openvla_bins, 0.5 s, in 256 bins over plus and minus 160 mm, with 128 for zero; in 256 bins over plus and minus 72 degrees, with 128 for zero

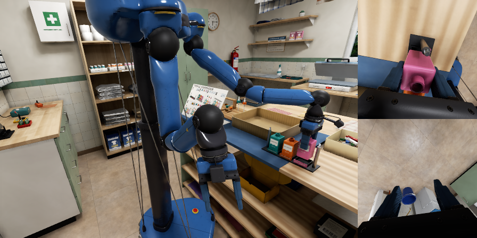R 115 219 452, 19 98 7, 97 -17 -20, 69. L 612 121 831, 6 93 36, -85 24 -48, 55. Base. Camera 555, -5 -93 -36

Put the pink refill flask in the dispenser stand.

128 128 128 128 128 128 186 126 129 127 128 128 128 124 128 128 128
